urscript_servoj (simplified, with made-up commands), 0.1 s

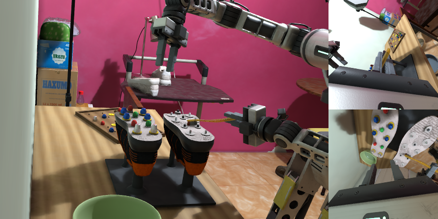R joints 104 16 -94 55 -66 72 -86, 604 -31 1136, 18 43 -88, -79 -47 -39, 40. L joints 21 44 -54 120 -101 11 -116, 390 -8 993, 42 -90 -9, -20 0 -98, 8. Torso joints 460. Base. Camera 920 1096 1350, -27 -92 -28, -96 24 12
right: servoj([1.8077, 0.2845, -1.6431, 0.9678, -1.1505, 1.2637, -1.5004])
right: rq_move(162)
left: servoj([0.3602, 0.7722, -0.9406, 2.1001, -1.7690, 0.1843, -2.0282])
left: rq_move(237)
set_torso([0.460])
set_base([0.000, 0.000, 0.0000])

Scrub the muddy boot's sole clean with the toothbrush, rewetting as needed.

right: servoj([1.8056, 0.2783, -1.6425, 0.9537, -1.1489, 1.2674, -1.5075])
left: servoj([0.3477, 0.7832, -0.9444, 2.1251, -1.8440, 0.1832, -1.9451])
left: rq_move(255)
